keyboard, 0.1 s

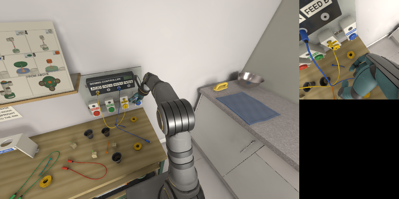R -119 466 525, -80 53 -27, 31 76 57, 16, tips 14 20 90, 14 59 91, 5 37 63. Base. Head -20 40. Camera 744, 0 64 77, 100 0 0

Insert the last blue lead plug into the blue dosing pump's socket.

> d3 f7 s4 i1 q6 x1
